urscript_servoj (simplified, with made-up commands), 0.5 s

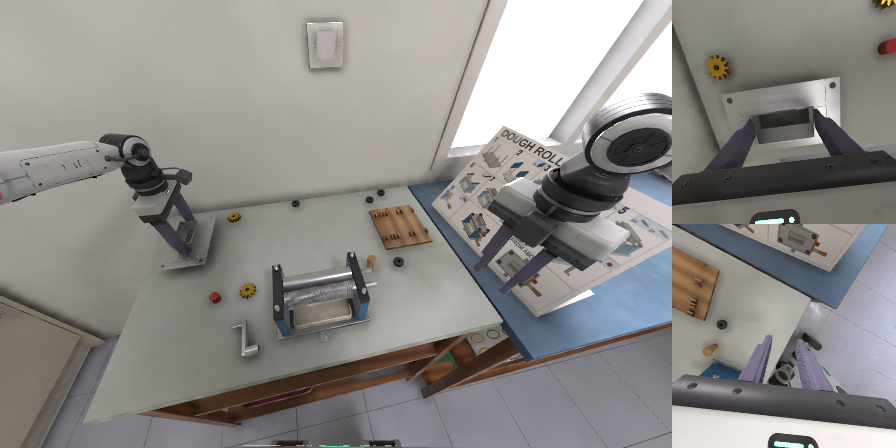R joints 102 69 -93 124 98 -94 116, 367 -287 177, 1 0 -100, -87 -49 0, 40. L joints 94 46 -114 58 -76 73 111, 570 420 53, 1 0 -100, -98 -19 -1, 91. Torso joints 360. Base. Head 0 46. Camera 151 0 531, 70 0 -72, 0 -100 0
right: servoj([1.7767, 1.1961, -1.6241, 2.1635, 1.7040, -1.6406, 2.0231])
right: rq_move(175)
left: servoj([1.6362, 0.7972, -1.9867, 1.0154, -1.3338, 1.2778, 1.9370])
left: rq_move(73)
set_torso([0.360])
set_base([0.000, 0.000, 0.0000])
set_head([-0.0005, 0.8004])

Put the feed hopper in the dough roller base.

right: servoj([1.7764, 1.1974, -1.6242, 2.1642, 1.7033, -1.6399, 2.0225])
left: servoj([1.8493, 0.8556, -1.9445, 1.3884, -1.3596, 1.4475, 1.8272])
left: rq_move(93)
set_base([0.000, 0.000, -0.0001])
set_head([-0.0027, 0.8003])
